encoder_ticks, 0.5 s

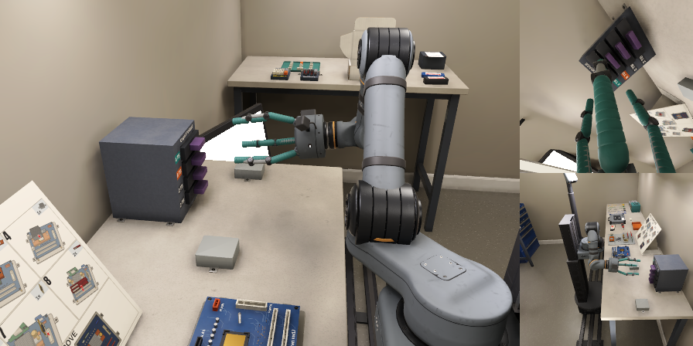R joints 52 39 34 123 57 99 -98, 450 -441 181, 99 -2 -13, -13 -1 -99, 89. Torso joints 673. Base. Camera 269 511 592, 13 -88 -45, -99 -14 -1
2634,2488,2431,3449,2701,3179,937,89,673,0,0,2048

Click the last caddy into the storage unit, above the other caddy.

2663,2489,2313,3418,2623,3103,1125,110,673,0,0,2048
